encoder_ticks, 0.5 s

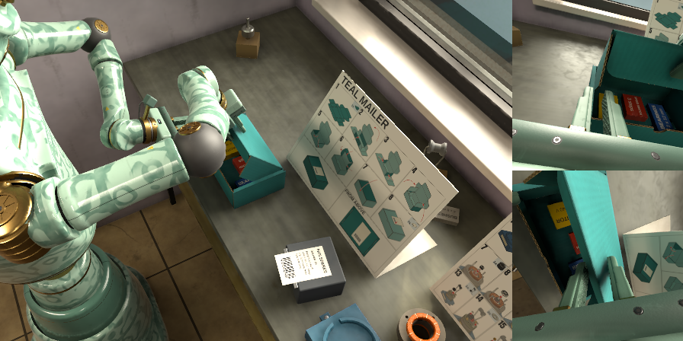R joints 105 7 -115 89 97 -75 18, 531 0 163, 40 1 -92, 92 1 40, 27. L joints 67 31 -113 120 17 -118 148, 465 111 118, 96 1 -27, 1 -100 -2, 14. Torso joints 387. Base. Camera 215 -784 1116, 26 55 -80, 90 -43 0
3243,2133,742,3060,3150,1198,2253,27,2808,2398,762,3413,2240,702,3735,14,387,0,0,2048

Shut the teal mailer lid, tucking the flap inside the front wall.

3236,2118,665,3192,2898,1170,2531,26,2834,2560,708,3477,2117,817,3715,30,386,0,0,2048
